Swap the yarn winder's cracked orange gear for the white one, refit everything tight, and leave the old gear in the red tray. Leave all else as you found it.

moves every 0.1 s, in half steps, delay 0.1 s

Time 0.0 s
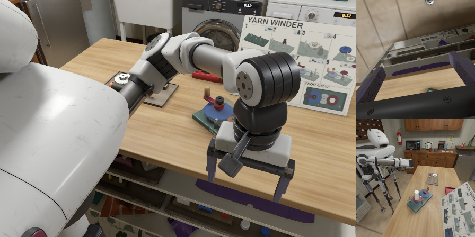C540 R535608328500600499407500537110e497580404

hold
R500496500
R500488500e500488500
R500476500e500474500
R500464500e500464500
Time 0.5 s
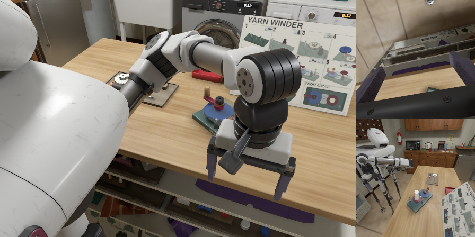C540 R535604328500600499407500537110e497578404

R500456500e499458498
R500448500e499454496
R499452498e499456498
R500458500e502460499
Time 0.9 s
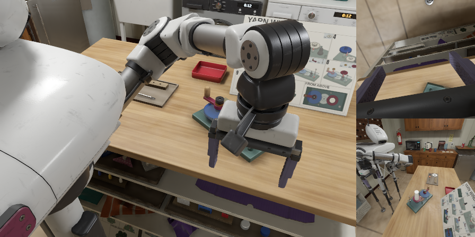C540 R535594328500600499407500537110e497569404

R500460500e501460502
R500460500e500458500
R500462500e500458500
R500460500e500458500
